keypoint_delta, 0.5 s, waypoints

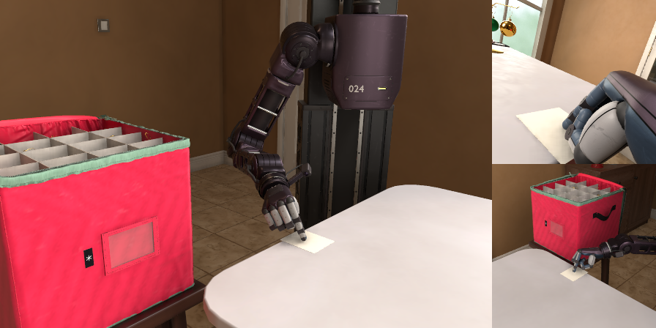R 104 352 745, 41 74 -53, -23 -48 -85, 0, tips 18 37 68, 14 42 105, 5 37 63, -8 34 55, -18 33 50. Camera 1110, 0 28 96, 100 0 0

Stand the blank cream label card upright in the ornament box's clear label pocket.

R489503510500502502500502501t500500500i501491497m500500501r500500501l500500501
